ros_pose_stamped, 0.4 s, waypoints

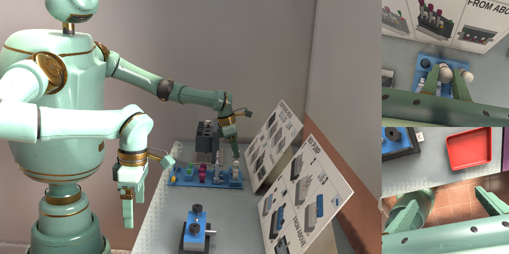R 367 -436 954, 0 0 -100, 0 -100 0, 110. L 626 153 895, 31 0 -95, 0 -100 0, 24. Base. Camera 562 -1246 1404, -8 96 -28, 100 9 2
right_pose: {position: {x: 0.3671, y: -0.4359, z: 0.9544}, orientation: {x: 1.000, y: 0.001, z: 0.000, w: 0.001}}
right_gripper: {position: 0.1100}
left_pose: {position: {x: 0.6257, y: 0.1533, z: 0.8950}, orientation: {x: -0.987, y: -0.002, z: -0.160, w: 0.000}}
left_gripper: {position: 0.0244}
base: {forward: 0.0000, left: 0.0000, turn_left: 0.000}

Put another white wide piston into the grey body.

right_pose: {position: {x: 0.3668, y: -0.4358, z: 0.9545}, orientation: {x: 1.000, y: 0.001, z: 0.000, w: 0.001}}
left_pose: {position: {x: 0.5893, y: 0.2459, z: 1.0197}, orientation: {x: -0.987, y: -0.002, z: -0.159, w: 0.000}}
left_gripper: {position: 0.0000}
base: {forward: 0.0000, left: -0.0002, turn_left: 0.000}
